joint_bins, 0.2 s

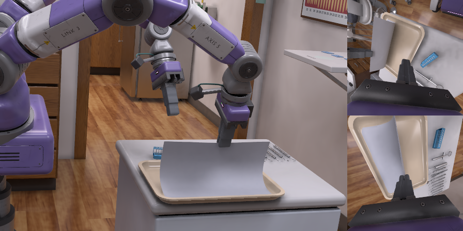R joints 22 44 18 81 -14 55 -1, 545 -210 908, 5 36 -93, 1 93 36, 1. L joints -9 37 5 108 13 27 11, 469 -26 930, 12 -51 -85, -16 84 -52, 0. Torso joints 198. Camera 39 -1381 1308, 29 92 -26, 96 -28 9

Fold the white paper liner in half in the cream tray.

154 140 142 114 147 138 99 0 131 148 144 121 142 108 126 1 128
